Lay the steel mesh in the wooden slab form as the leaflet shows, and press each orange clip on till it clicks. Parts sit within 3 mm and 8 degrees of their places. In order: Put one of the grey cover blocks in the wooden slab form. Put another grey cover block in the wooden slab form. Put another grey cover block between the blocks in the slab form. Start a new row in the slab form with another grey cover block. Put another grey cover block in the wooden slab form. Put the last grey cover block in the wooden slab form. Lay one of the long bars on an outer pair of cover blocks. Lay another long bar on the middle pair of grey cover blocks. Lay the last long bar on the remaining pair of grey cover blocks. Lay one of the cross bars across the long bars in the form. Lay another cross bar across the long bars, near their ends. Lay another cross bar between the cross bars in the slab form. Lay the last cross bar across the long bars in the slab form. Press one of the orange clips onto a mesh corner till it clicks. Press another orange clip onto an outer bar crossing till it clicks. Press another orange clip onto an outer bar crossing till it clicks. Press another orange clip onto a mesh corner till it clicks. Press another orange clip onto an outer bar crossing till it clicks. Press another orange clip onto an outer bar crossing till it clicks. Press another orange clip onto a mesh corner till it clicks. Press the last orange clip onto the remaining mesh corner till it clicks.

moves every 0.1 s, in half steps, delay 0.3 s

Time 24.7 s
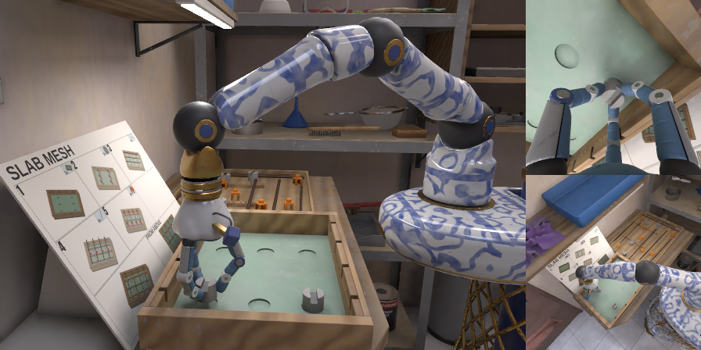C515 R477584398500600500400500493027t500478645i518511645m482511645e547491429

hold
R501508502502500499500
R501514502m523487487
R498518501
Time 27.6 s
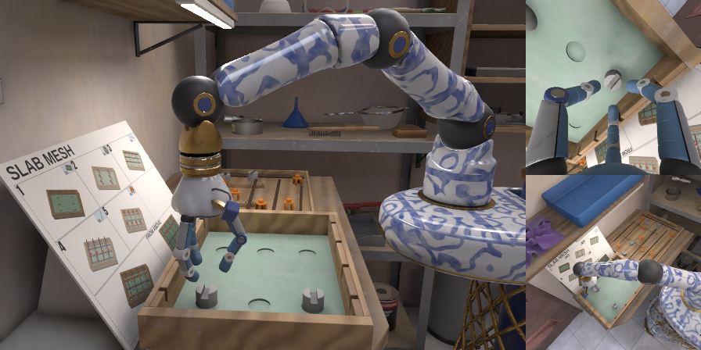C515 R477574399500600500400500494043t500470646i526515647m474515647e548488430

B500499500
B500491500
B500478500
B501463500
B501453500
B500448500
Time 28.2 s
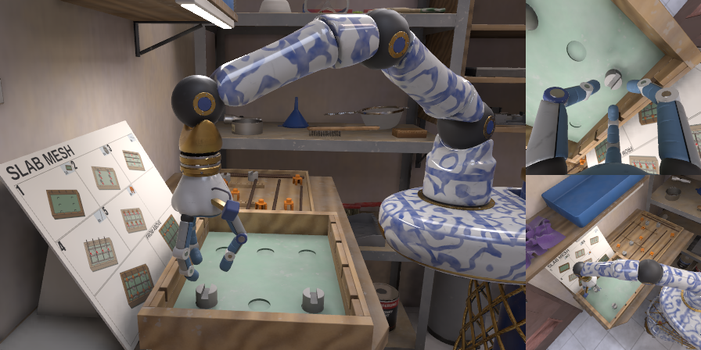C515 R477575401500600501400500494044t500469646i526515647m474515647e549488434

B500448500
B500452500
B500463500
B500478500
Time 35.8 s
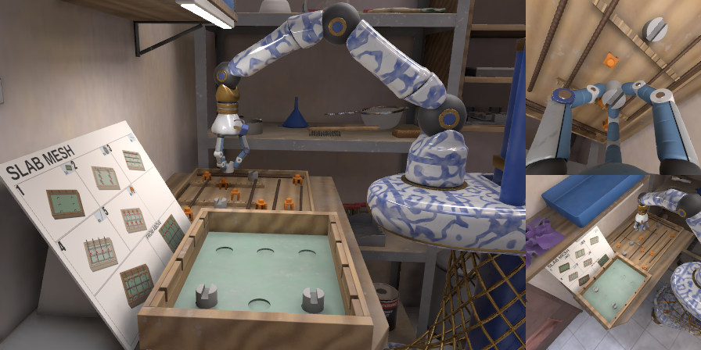C515 R477569535499600503400499493027t500479645i519511646m482511645e549472508

R519498366
R521498365499500498500
R521500365
R521500365499502498500t500523488m527484482e516502438
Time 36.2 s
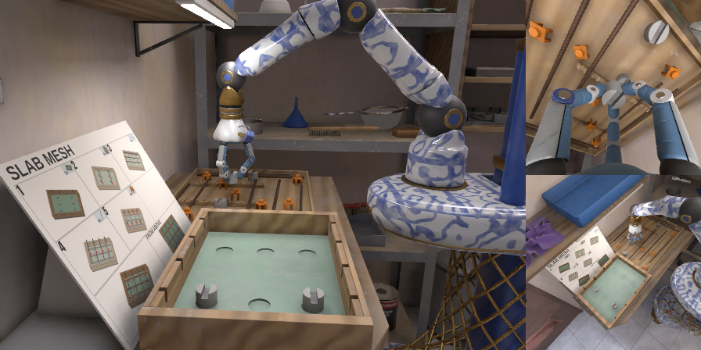C515 R481569508499600502400499494027t500479645i519511646m482511645e554468496

R522498367e515506439
R521498365i471482480e514508442
R522500367497500499500e513512445
R522500367
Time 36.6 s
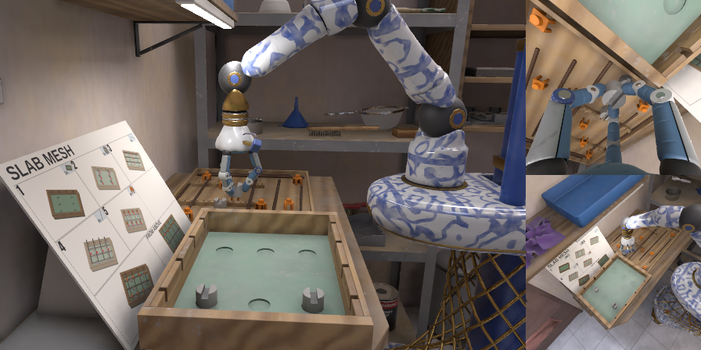C515 R486569480499600501400499495027t500479645i519511646m482511645e558468483

R521500365
R521498365498502501500
R522500367
R520500368
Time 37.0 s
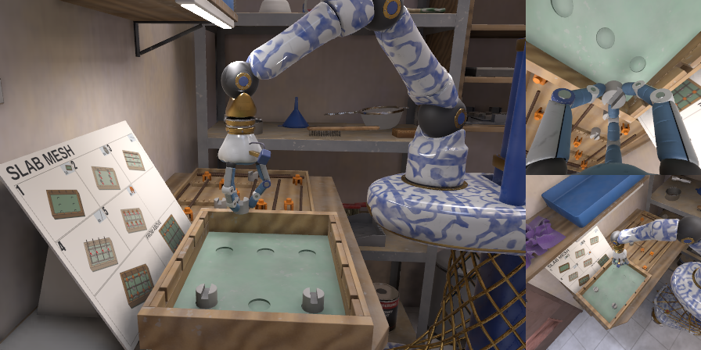C515 R490569452499600501400499495027t500479645i519511646m482511645e560471472

R520504368
R520510368497502499500
R520528380
R516550399
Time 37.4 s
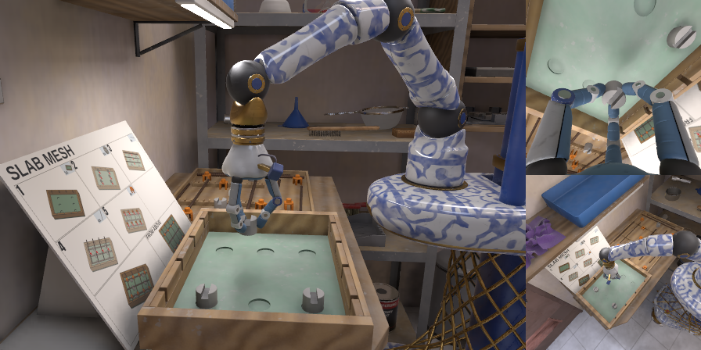C515 R494569423499600500400499496027t500479645i519511646m482511645e561480459

R509562431
R504558465
R502542487
hold
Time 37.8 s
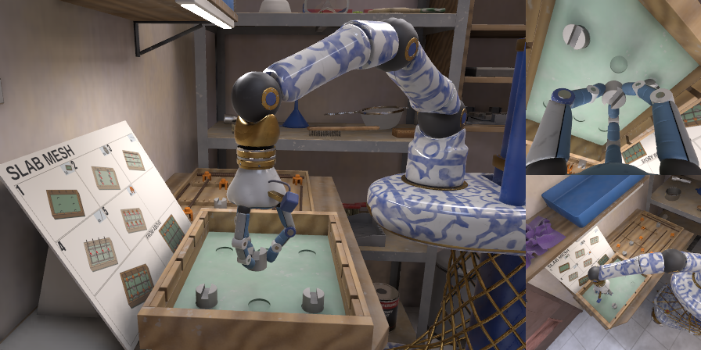C515 R498578399499600500400499497027t500479645i519511646m482511645e559495449

hold
hold
hold
R501508502
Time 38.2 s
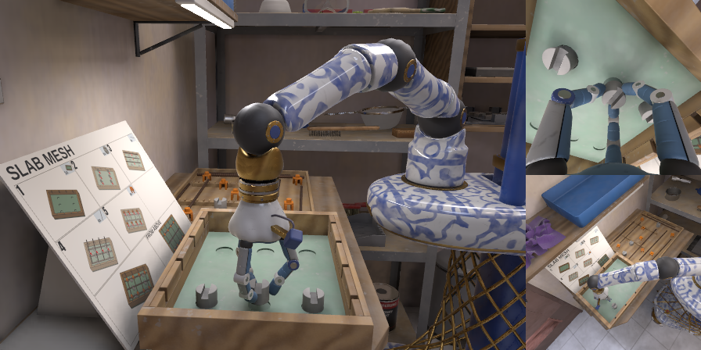C515 R498584397499600499400499497027t500479645i519511646m482511645e558498448

R502516503
R501518502
R500514500i472482481m527485483
hold
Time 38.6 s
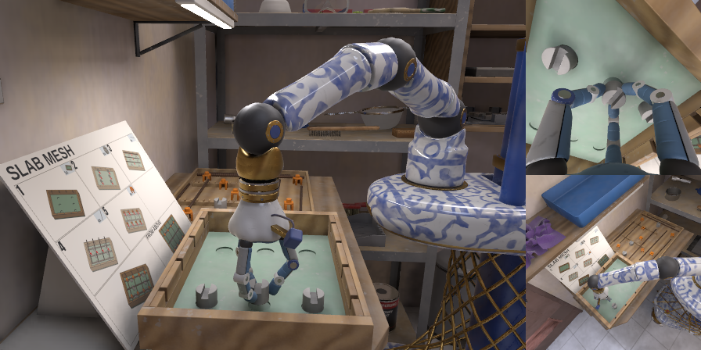C515 R498585397499600499400499497027t500479645i519511646m482511645e558499448

hold
hold
hold
hold
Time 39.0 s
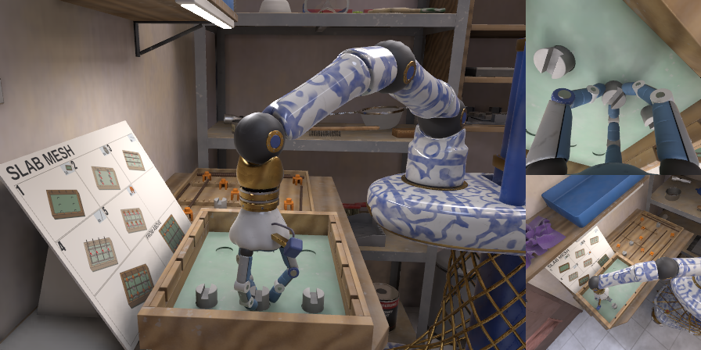C515 R498587397499600499400499497027t500479645i520511646m482511645e558499448

R500502500t500512495i485490492m514491493
R500504500t500501500i499500500m501500500
Rt500499500i501500500m499500500
Rt500499500i501501500m499501500
Rt500498500i501501500m499501500
R501498502t500498500i502501500m498501500
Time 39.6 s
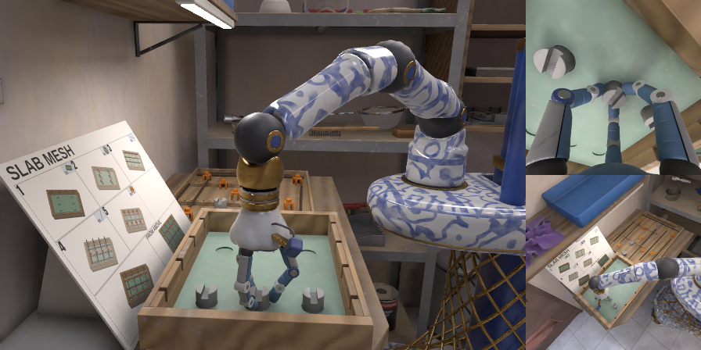C515 R498587397499600499400499497029t500478646i521512646m481512645e558499448

R501480502t500494500i504502500m495503500
R501456502i504502500m494502500
R500430512m495502501
R500418531t500498501
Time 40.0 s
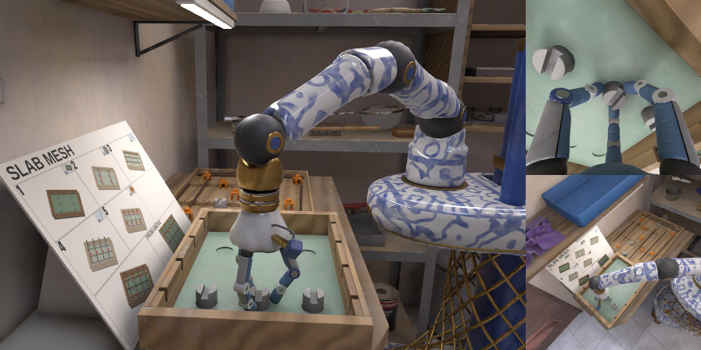C515 R498587397499600499400499497034t500475646i523513646m479513646e558499448

R498432565500498500500
R496458594502496499500
R497480617502492499500e517428551
R497494629502490499500
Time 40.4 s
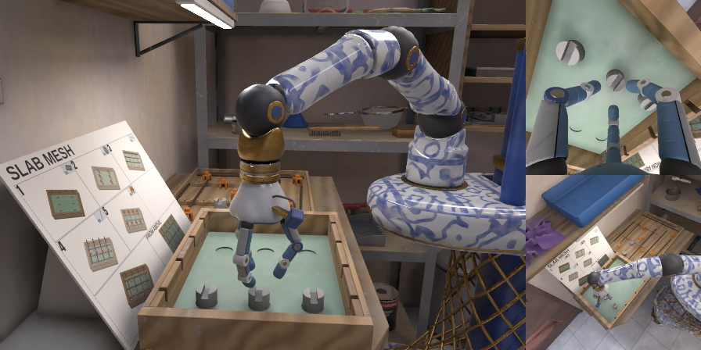C515 R498573401499600498400498496044t500470646i526515646m474515646e561487453

R497498633503490501500
R495500634503488501500
R496500631502488499500
R495500634502488499500
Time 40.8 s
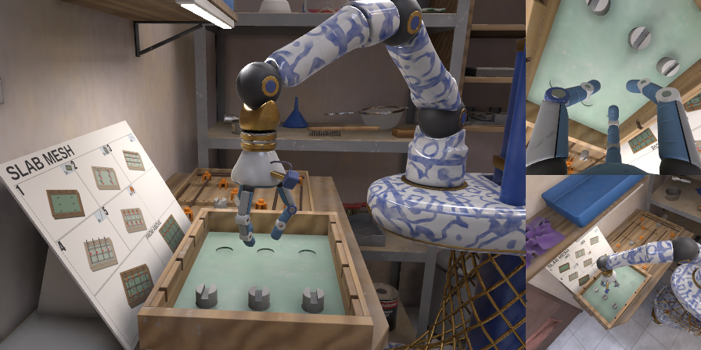C515 R498570426499600499400499491044t500470647i526515646m474515646e564473465

R495498634502488499500
R496498631502488499500
R496500631502488499500
R495500634502488499500
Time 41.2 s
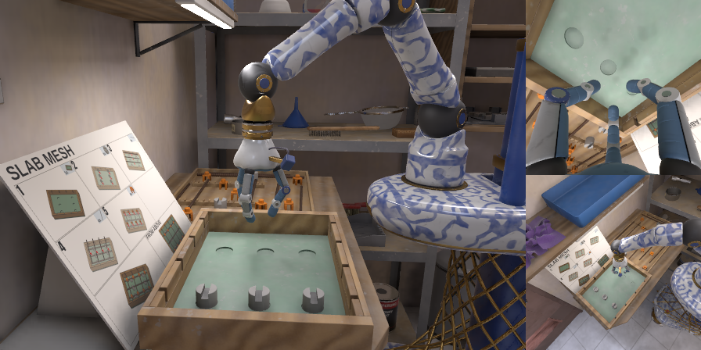C515 R497570454499600499402498482044t500470647i526515646m474515646e564465478

R495500634502488499500
R496500631502488499500
R496500631503488501500
R495500634503488501500
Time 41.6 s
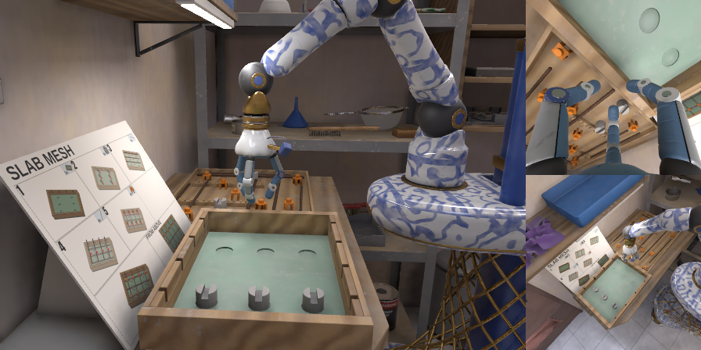C515 R496570482499600499404499473044t500470647i526515646m474515646e563461490

R495500634502488499500
R496500631502488499500
R496498631500488500500e485510549
R497498633501488502500
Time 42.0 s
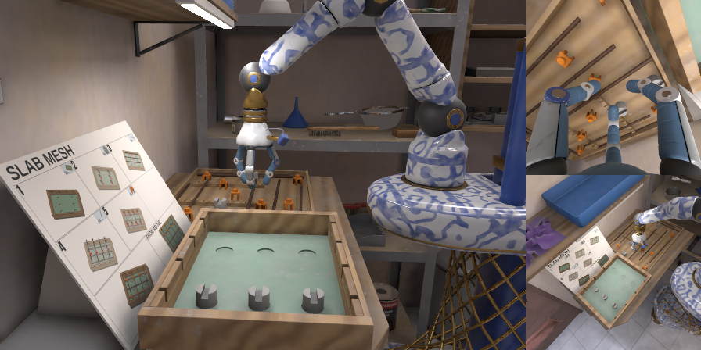C515 R496570509499600500406499465044t500470647i526515646m474515646e562461502

R495500634501488502500
R494500632503488501500
R496500631502488499500
R497500633501488502500
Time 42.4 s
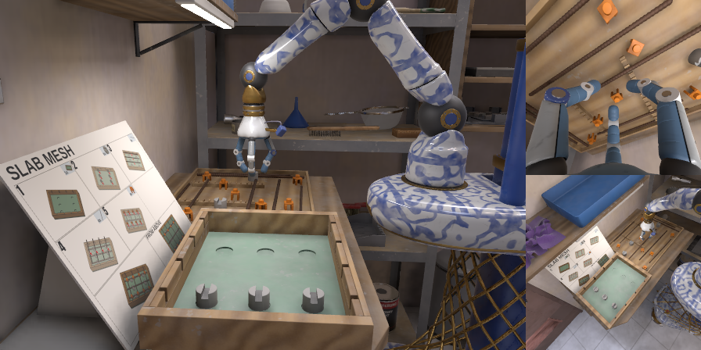C515 R495570537500600501410500457044t500470647i526515646m474515646e558463514

R497502633501490502500
R497504629501494502500
R496522613
R498540588501498502500
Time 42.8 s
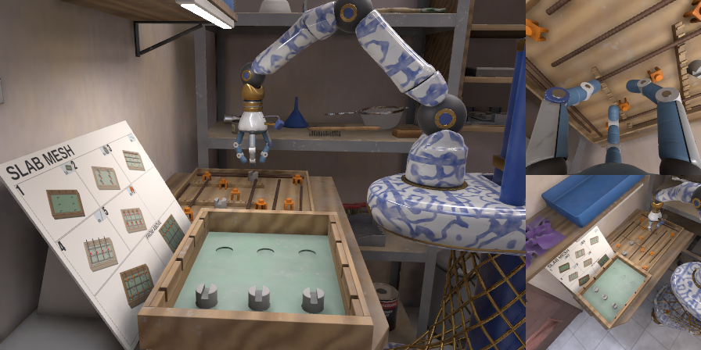C515 R494570565500600501414500449044t500470647i526515646m474515646e554470528

R499550552
R500546523
R499528506
hold
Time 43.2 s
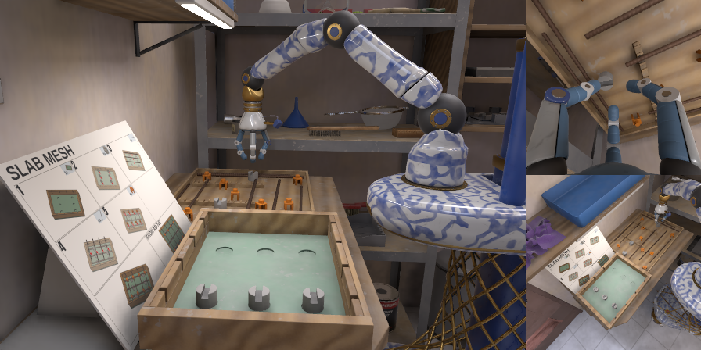C515 R494575586500600501416501447044t500470647i526515646m474515646e551480540

R499500498
hold
hold
hold
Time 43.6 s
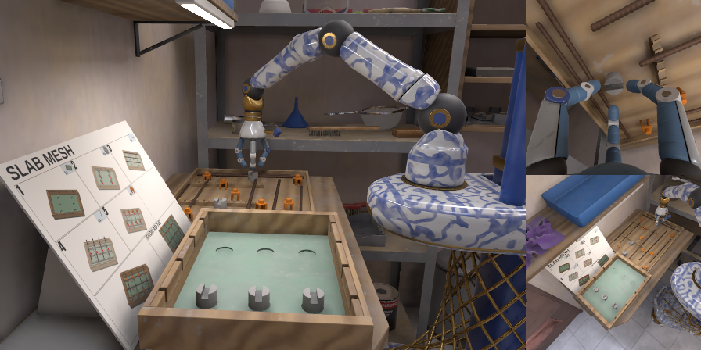C515 R494580588500600501416500446044t500470647i526515646m474515646e550482540

R502516499502500499500
R502530499
R501538497
R502534499
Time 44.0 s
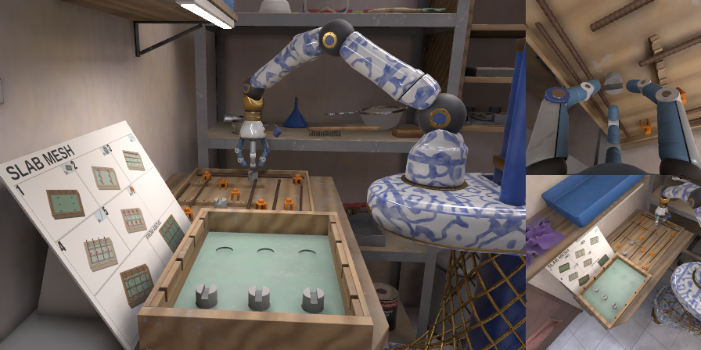C515 R494581587500600502416501447044t500470647i526515646m474515646e550482540

R502522499
hold
hold
hold
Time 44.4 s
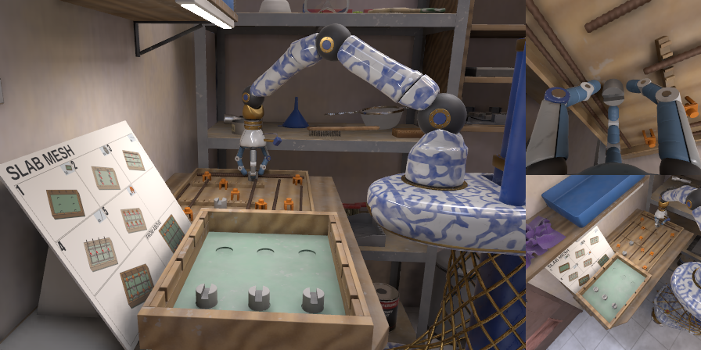C515 R494588587500600502416501446044t500470647i526515646m474515646e548485541

Rt500506500i496498500m504497500
hold
R500500500t500506499
Rt500505500i496498500m504498500
Ri496498500m504498500
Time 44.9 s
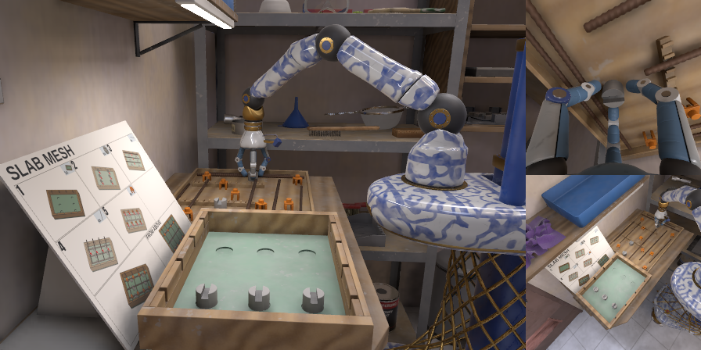C515 R494588587500600502416501446038t500474647i524514646m476514647e548485541

hold
Rt500505497i494496497m507496497
Rt500515492i482489490m519489490
Rt500521489i475486485m525486484
Rt500518491i478487487m522487487
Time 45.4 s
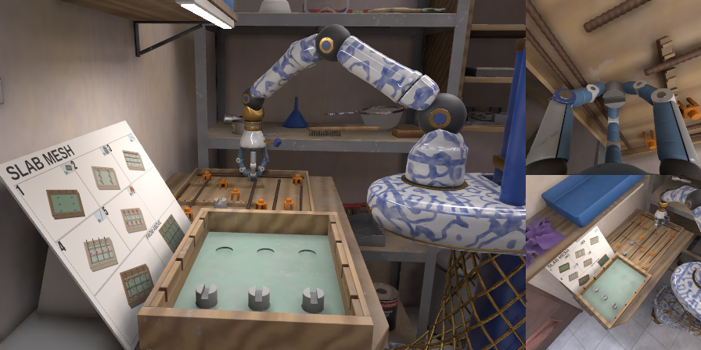C515 R494588587500600502416501446030t500478647i521512647m479512647e548485541

Rt500519491i476486486m524486486
Rt500520490i475486485m525486485
hold
R500488500
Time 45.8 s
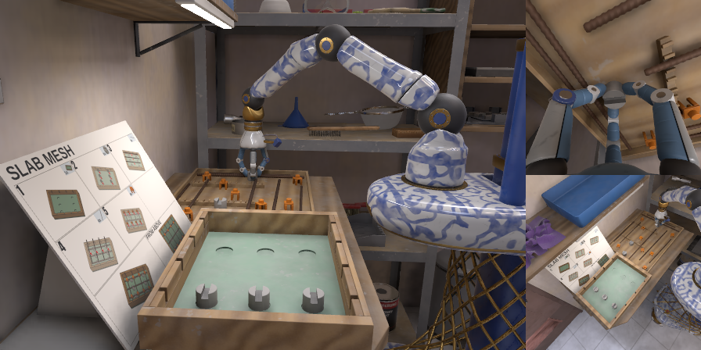C515 R494588587500600502416501446027t500480646i520511645m481511646e548485541

R501466497t500519490
R503442482
R508422460
R514422428500498500500
R522442398499496498500e534430430
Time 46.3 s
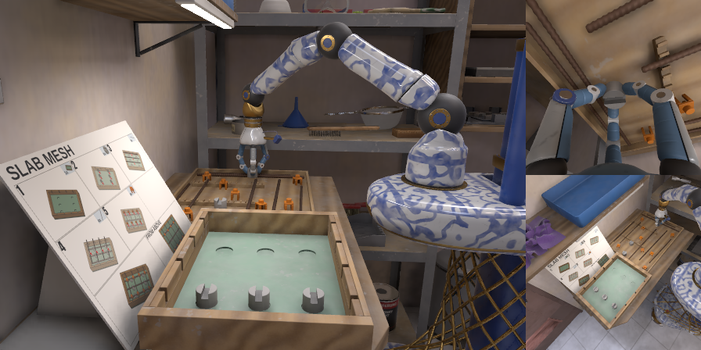C515 R494582586500600502415501447027t500480645i520511645m481511646e550481539

R524466375499494498500
R526486367499492498500
R529496363499490498500
R530500362498490497500
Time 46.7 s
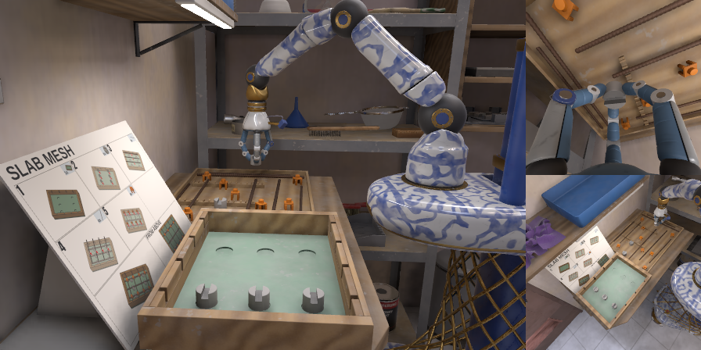C515 R498570566499600502417500445027t500480645i520511645m481511646e557467526

R529500363498490497500
R527500364497490499500
R528500361497490499500
R530498362499490498500
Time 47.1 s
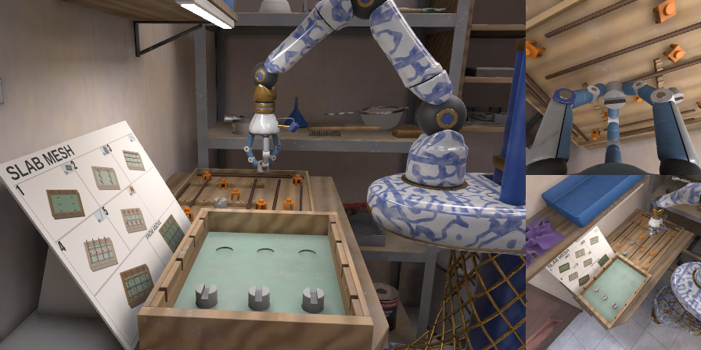C515 R504570538500600502421501439027t500480645i520511645m481511646e565458514

R529498363499490498500
R529500363497490499500
R529500363497490499500
R528500366497490499500
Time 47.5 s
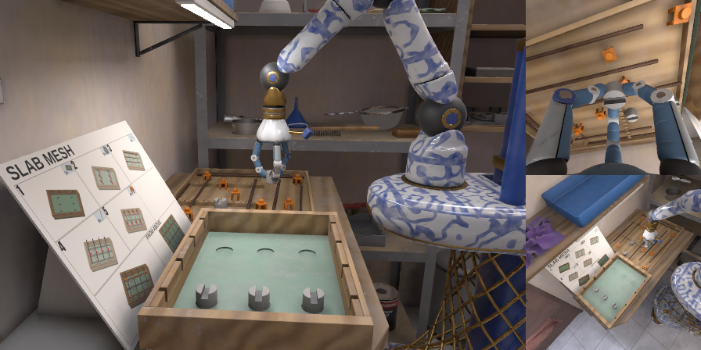C515 R509569510499600501425500434027t500480645i520511645m481511646e572454504

R529500363497490499500
R527500364499490498500
R528502366499490498500e504510449
R528508366497492499500e499514444
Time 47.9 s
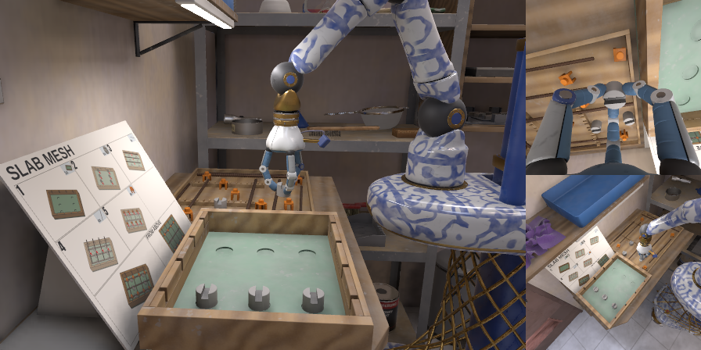C515 R515570481499600500430499428027t500480645i520511645m481511646e575453495

R526526378497494499500
R522550398
R514562431
R506558464
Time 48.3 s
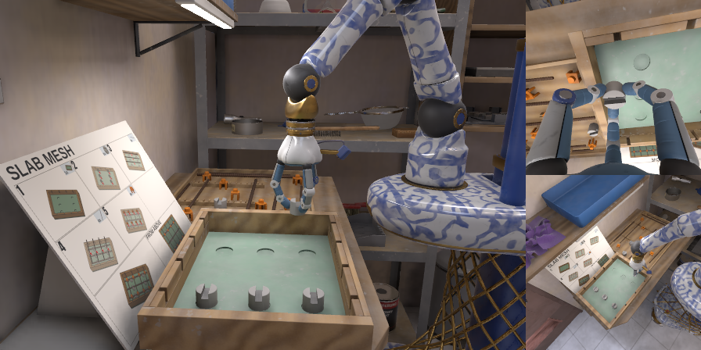C515 R521572454500600500435500424027t500480645i520512645m481511646e575456484

R502542487
R501520497
hold
hold
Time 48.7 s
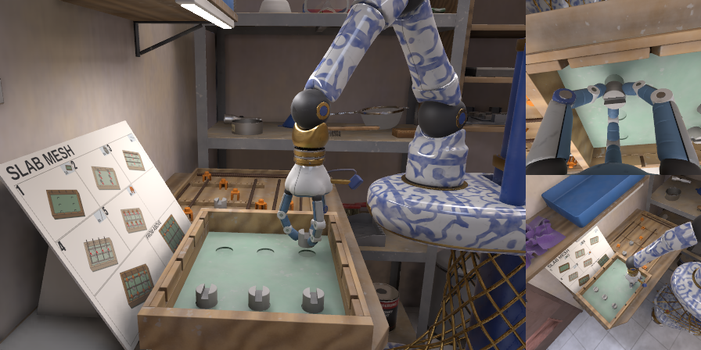C515 R523584444500600500435500424027t500480645i520512645m481511646e569462476

hold
R501510502500498500500i475485485
R502522503
R502518503
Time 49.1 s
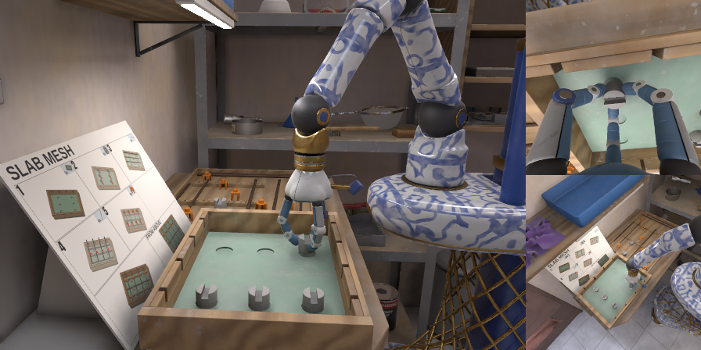C515 R523584444500600499435499424027t500480645i520512645m481511646e569462476

hold
hold
hold
R500502500t500515493i481488489m520489489
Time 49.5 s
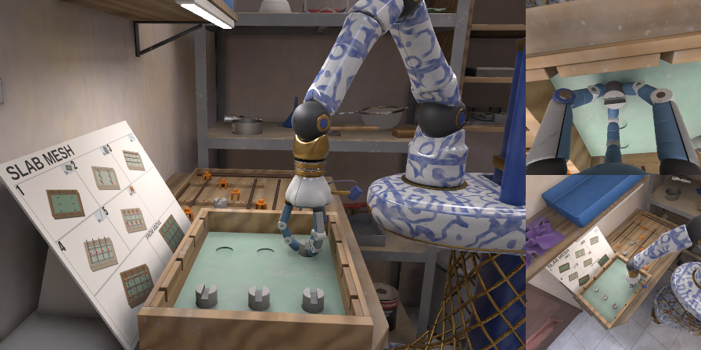C515 R523587444500600499436499423027t500480645i520511645m481511645e568463475

Rt500505498i493496497m507496497
Rt500499500i501500500m499500500
Rt500499500i501501500m499500500
Rt500498500i501501500m499501500
R500498500t500498500i501501500m499501500
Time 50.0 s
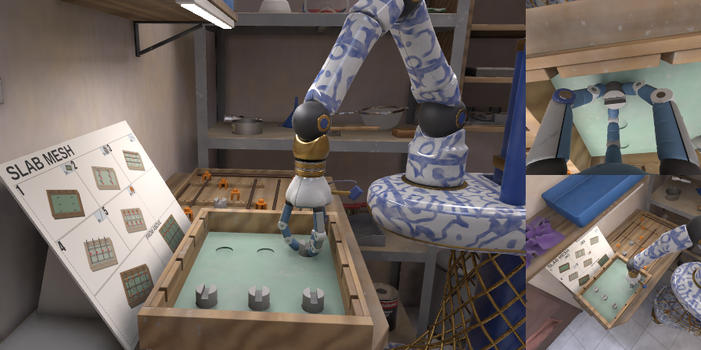C515 R523587444500600499436499423030t500478646i521512646m480512646e568463475

R498480501t500494500i504502500m496503500
R496460505t500493500i505503500m495503500
R485442514502498499500t500494501
R472434524502494499500i502501501
R456440539500488500500
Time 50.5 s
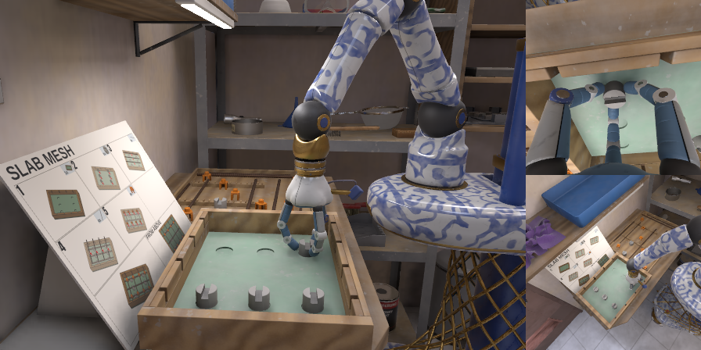C515 R523585444500600499436499423037t500474646i524514646m477513646e569462476

R444454551500478500500
R428472565501470502500m500500501
R413486577501464502500
R404496585501460502500
